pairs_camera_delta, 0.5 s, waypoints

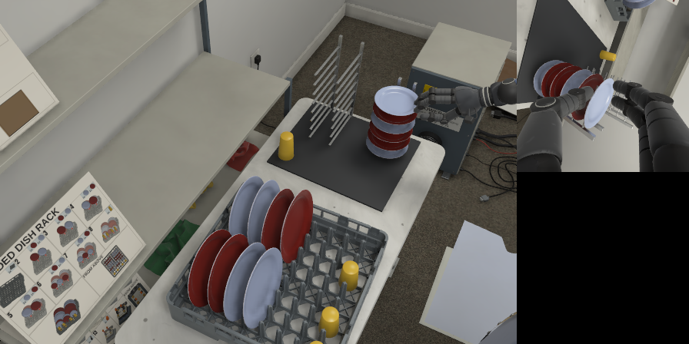R 532 -198 1762, -83 16 53, -52 -54 -66, 32, tips 0 -28 177, 15 26 178, -15 26 178. Base. Camera 2219, -1 -66 -75

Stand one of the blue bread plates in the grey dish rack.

position x=+30 y=-18 z=+33 rotation rx=-6.1 ry=+7.8 rz=+19.3 thumb thumb_x=+0 thumb_y=+0 thumb_z=+0 index index_x=+0 index_y=+0 index_z=+0 middle middle_x=+0 middle_y=-1 middle_z=+0 | base forward=+0 left=+0 turn_left=+0.0
